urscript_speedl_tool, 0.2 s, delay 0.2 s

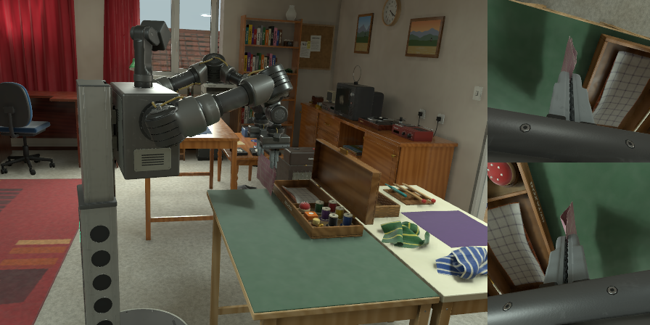R 142 453 1607, 2 100 0, -97 2 -23, 2. L 97 453 1799, 2 100 0, 97 -2 23, 2. Base. Camera 642, 1 27 96, 100 -5 0

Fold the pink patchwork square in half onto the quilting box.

speedl(in_tool([0.012, -0.132, 0.013, 0.36, 0.02, 0.01]), a=5) # right
rq_move(243) # right
speedl(in_tool([-0.013, 0.128, 0.010, -0.41, 0.02, 0.01]), a=5) # left
rq_move(244) # left
set_base([0.000, 0.000, 0.00])
